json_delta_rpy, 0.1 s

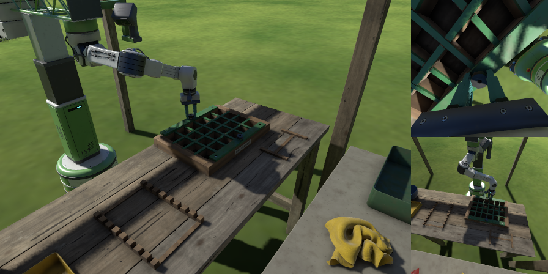R 693 294 82, 0 0 -100, -61 -79 0, 31. Base. Camera 1590 -637 748, -55 64 -53, 77 64 -2

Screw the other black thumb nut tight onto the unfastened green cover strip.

{"arm": {"rotation": {"roll": 0.0, "pitch": 0.0, "yaw": -11.3}, "grip": 0.00}}
